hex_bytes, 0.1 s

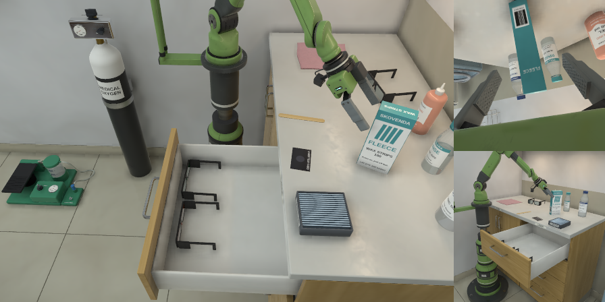R 352 541 637, 61 71 -35, 50 0 87, 104. Camera 898, -1 73 68, 100 1 0

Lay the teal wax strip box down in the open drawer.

8037FB8B9800800800000
